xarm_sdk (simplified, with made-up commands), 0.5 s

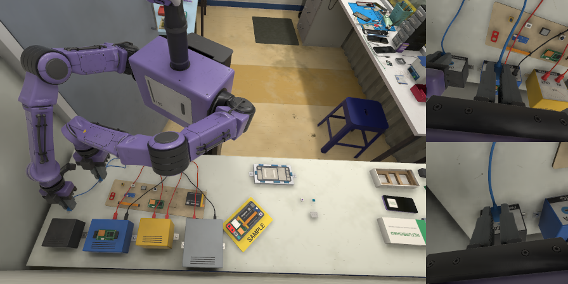R 604 -168 75, 26 16 -95, -52 85 0, 15. L 454 -95 181, 26 16 -95, -52 85 0, 12. Base. Camera 495 392 931, -45 -25 -86, -54 84 4
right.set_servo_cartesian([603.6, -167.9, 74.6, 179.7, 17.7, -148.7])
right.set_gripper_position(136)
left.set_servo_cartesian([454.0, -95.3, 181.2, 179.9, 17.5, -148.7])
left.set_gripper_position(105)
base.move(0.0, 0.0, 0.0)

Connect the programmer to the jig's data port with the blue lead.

right.set_servo_cartesian([624.6, -155.2, 53.6, 179.9, 18.0, -148.6])
right.set_gripper_position(0)
left.set_servo_cartesian([453.8, -95.3, 181.3, 179.9, 17.5, -148.7])
left.set_gripper_position(0)
base.move(0.1, 0.0, 0.0)
